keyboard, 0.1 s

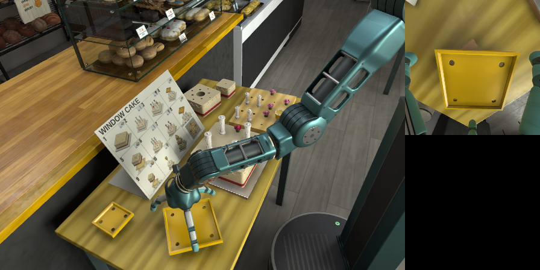R -100 752 505, 0 100 0, 96 0 -26, 148, tips 0 -107 137, 95 55 138, -94 54 138. Base. Camera 782, -5 65 76, 100 7 0

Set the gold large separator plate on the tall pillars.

> thumb 0 -3 -1
